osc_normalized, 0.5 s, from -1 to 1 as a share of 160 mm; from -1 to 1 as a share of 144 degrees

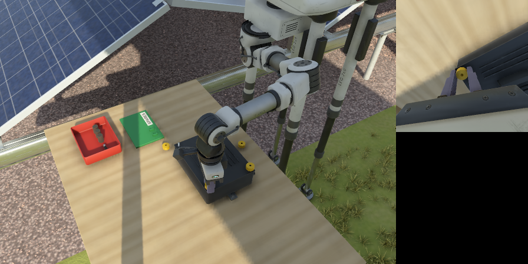R 692 384 85, 0 0 -100, -31 -95 0, 24. Base. Camera 1036 902 914, -36 -61 -70, -86 51 0

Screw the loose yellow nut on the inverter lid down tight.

[0.000, 0.000, 0.000, 0.000, 0.000, -0.303, 0.72, 0.000, 0.000, 0.000]
